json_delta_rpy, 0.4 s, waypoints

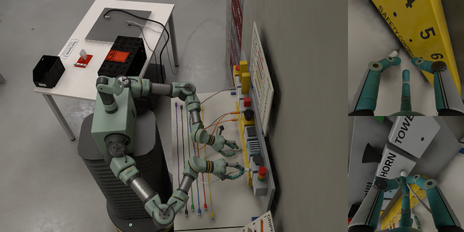R 631 -266 1034, 95 0 -32, -32 0 -95, 2, tips 0 -8 145, 9 5 146, -8 4 145. L 630 -32 855, 80 -6 -60, 59 -5 80, 28, tips 0 22 146, 19 -11 147, -19 -11 146. Base. Camera 447 -1101 2553, -7 62 -78, 99 -2 -11

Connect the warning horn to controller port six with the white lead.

{"right": {"position": {"x": 2.2, "y": 0.1, "z": -0.8}, "rotation": {"roll": 0.0, "pitch": 0.2, "yaw": 0.0}, "thumb": {"thumb_x": 0.0, "thumb_y": 12.1, "thumb_z": -7.0}, "index": {"index_x": -18.0, "index_y": -10.0, "index_z": -12.0}, "middle": {"middle_x": 17.0, "middle_y": -10.0, "middle_z": -11.0}}, "left": {"position": {"x": 3.7, "y": 23.9, "z": -10.8}, "rotation": {"roll": 0.0, "pitch": 5.2, "yaw": -1.6}, "thumb": {"thumb_x": 0.0, "thumb_y": 0.1, "thumb_z": 0.0}, "index": {"index_x": 0.1, "index_y": -0.1, "index_z": 0.0}, "middle": {"middle_x": -0.1, "middle_y": 0.0, "middle_z": 0.0}}, "base": {"forward": 0.1, "left": -0.1, "turn_left": 0.0}}
